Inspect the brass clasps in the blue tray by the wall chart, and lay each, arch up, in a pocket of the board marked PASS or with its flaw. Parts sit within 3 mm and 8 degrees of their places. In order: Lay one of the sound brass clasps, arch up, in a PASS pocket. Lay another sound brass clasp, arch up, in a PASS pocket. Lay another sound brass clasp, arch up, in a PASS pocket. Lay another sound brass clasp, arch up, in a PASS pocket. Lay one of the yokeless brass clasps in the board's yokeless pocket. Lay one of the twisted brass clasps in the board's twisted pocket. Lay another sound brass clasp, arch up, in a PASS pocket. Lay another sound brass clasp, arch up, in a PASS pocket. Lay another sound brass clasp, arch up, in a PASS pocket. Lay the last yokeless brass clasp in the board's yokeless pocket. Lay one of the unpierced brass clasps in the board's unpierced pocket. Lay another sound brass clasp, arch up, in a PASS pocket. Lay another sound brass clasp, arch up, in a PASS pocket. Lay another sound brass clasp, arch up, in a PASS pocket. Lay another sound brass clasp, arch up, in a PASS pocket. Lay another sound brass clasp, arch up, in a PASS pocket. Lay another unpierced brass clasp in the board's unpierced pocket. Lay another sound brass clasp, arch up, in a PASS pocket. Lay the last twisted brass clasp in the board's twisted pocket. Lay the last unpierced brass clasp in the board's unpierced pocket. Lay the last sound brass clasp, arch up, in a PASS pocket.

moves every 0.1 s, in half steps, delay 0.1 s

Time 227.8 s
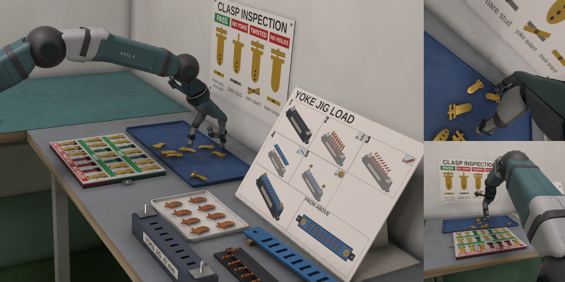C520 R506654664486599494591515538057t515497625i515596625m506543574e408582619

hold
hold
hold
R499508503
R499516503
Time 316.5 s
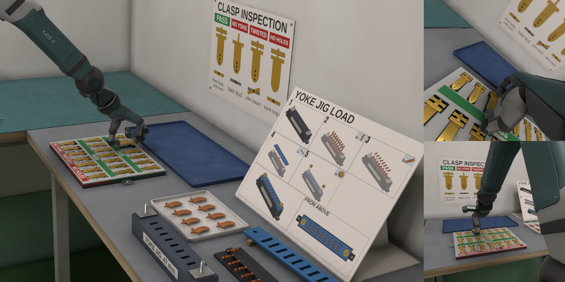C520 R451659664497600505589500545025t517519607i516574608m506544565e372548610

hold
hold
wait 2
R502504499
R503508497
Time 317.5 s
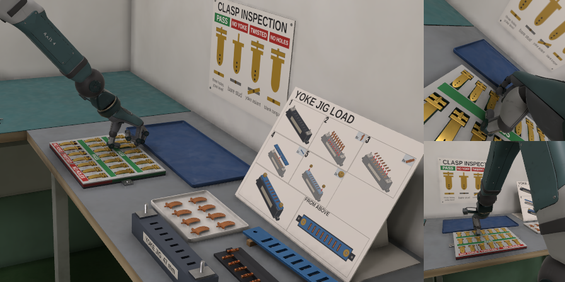C520 R451661664497600505589500545025t516519607i516575608m506544565e373549611

Rt499497501i500503500
Rt500497501
Rt499498500
Rt499499500
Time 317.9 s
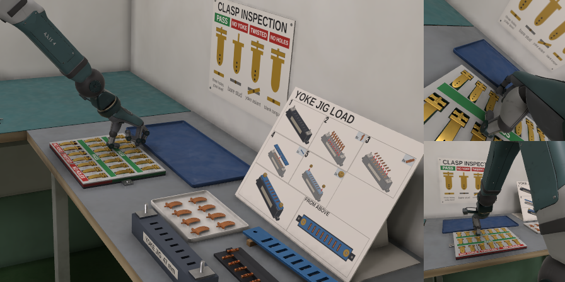C520 R451661664497600505589500545029t516516607i516577608m506544565e373549611

hold
Rt501499500
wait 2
R500490500
R499476498499498498500t500496505i499505507m500500501
R501456491t500491513i499514517m500500505
R502440480497500499500t499482516i499526514m500500506
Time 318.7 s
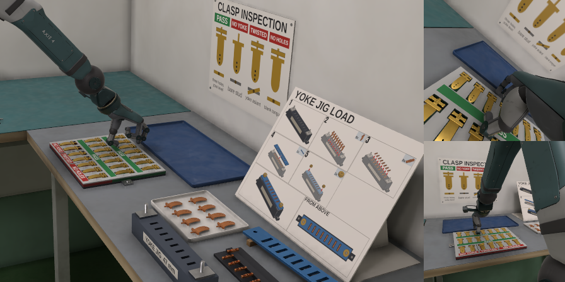C520 R451657663498600505589500546038t517512613i515585618m506544567e371547609

R506428458497506499500t498477510m500500506
R511426435497510499500t499483503i501510500m500500504
R514430414497514499500m500500503
R517436405496516499500t500497499
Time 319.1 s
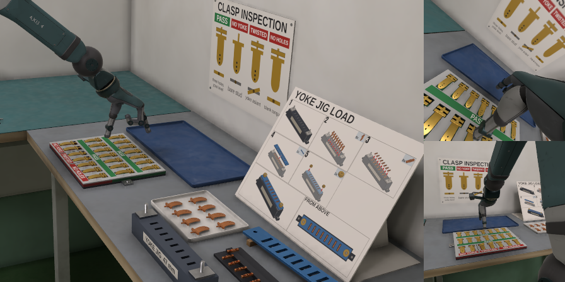C520 R453642651499600503591499540070t515489623i515606624m506543573e362543601

R518438400496518501500
R519442402496518501500
R516450414497516499500
R515460427497512499500
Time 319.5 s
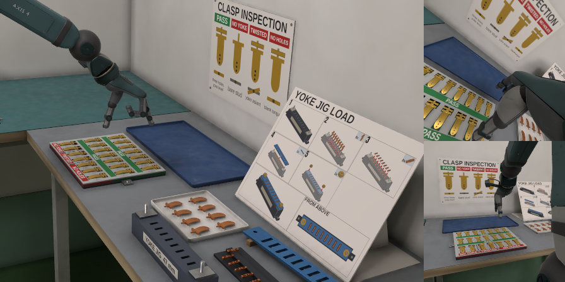C520 R456630632500600502596500529071t515488623i516605624m506544574e354541595

R509472448497508499500
R507482466
R504492482498502501500
hold
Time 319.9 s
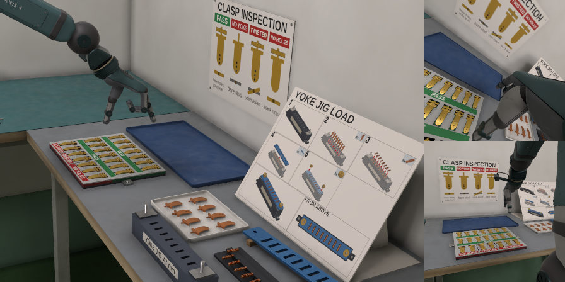C520 R458626625500600500597500525071t515488623i516605624m506544574e351540593

R501500497
hold
hold
hold
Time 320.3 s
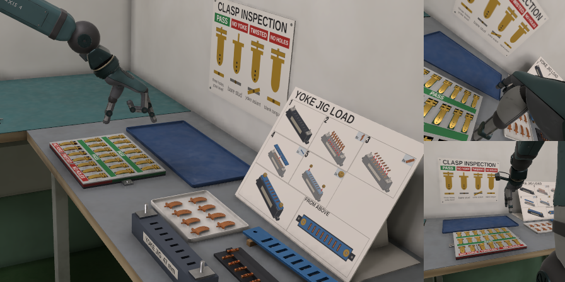C520 R458626625500600500597500525071t515488623i516605624m506544574e351540593

hold
hold
hold
hold
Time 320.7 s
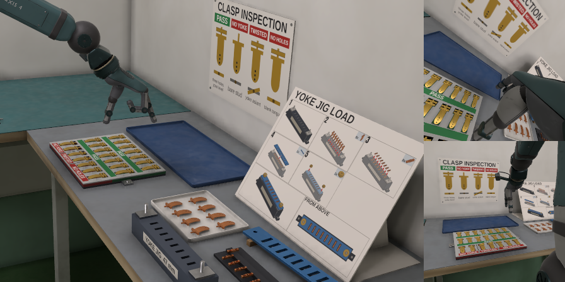C520 R458626625500600500597500525071t515488623i516605624m506544574e351540593

hold
hold
hold
hold
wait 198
done
